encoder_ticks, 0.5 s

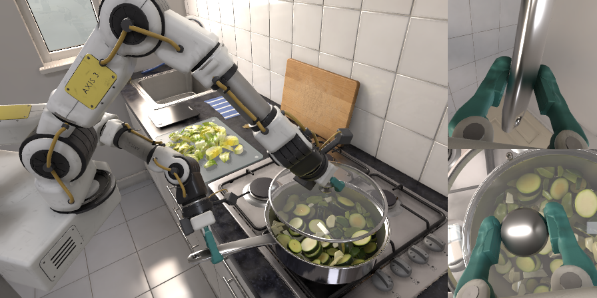R joints 68 37 -8 105 -93 -25 -111, 264 -658 200, 50 -41 -76, -65 -76 0, 39. L joints -48 97 75 54 132 -40 -152, 76 -440 117, -53 -48 -70, -57 -41 71, 18. Torso joints 846. Camera -268 -615 647, 77 28 -57, 28 -96 -10
2822,2473,1956,3245,992,1758,784,39,1498,3151,2899,2667,3552,1588,315,18,846

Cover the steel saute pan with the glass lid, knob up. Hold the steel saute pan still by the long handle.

2866,2514,1955,3247,1053,1732,683,0,1499,3146,2895,2672,3549,1589,319,0,846
